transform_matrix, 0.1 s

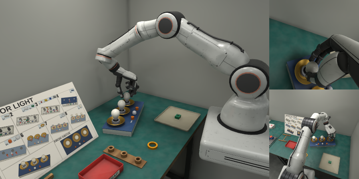R 674 -240 104, 0 0 -100, -62 -79 0, 34, tips 22 37 177, 34 92 178, 8 94 178, -14 58 84, -30 58 76. Base. Camera 151 775 594, 39 -84 -37, -91 -41 -1
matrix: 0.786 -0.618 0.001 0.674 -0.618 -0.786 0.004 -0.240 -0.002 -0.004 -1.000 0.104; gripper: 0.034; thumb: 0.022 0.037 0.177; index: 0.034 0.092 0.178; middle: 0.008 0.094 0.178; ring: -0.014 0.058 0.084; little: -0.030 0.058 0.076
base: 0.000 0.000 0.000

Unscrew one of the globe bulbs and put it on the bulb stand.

matrix: 0.958 -0.287 0.006 0.674 -0.287 -0.958 -0.001 -0.240 0.006 -0.001 -1.000 0.104; gripper: 0.019; thumb: 0.022 0.056 0.172; index: 0.033 0.084 0.176; middle: 0.008 0.084 0.175; ring: -0.015 0.059 0.080; little: -0.030 0.059 0.073
